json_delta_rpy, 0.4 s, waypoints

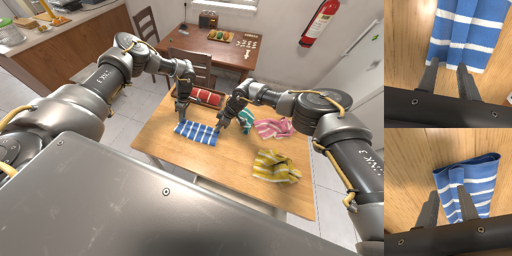R 542 39 891, -17 27 -95, -99 -3 16, 30. L 534 257 891, -25 0 -97, -97 -1 25, 30. Base. Camera 115 26 1519, 50 20 -84, 37 -93 0

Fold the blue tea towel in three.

{"right": {"position": {"x": -2.9, "y": -6.2, "z": 17.3}, "rotation": {"roll": -0.9, "pitch": -7.4, "yaw": 17.3}, "grip": 0.32}, "left": {"position": {"x": -1.6, "y": 3.6, "z": 18.2}, "rotation": {"roll": -0.1, "pitch": -3.9, "yaw": 18.4}, "grip": 0.32}, "base": {"forward": -0.2, "left": 0.0, "turn_left": 0.0}}
